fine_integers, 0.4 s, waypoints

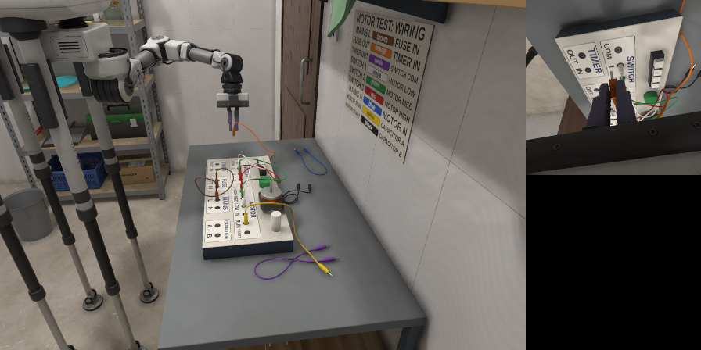R 616 30 178, -3 -34 -94, 100 6 -5, 9. Base. Camera 595 -1120 636, 9 86 -50, 99 -11 -1
61589,2990,17758,19741,21188,-4050,916,0,0,0

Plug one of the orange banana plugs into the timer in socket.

55759,-1167,13381,18237,18705,-5868,0,-7,-19,-1
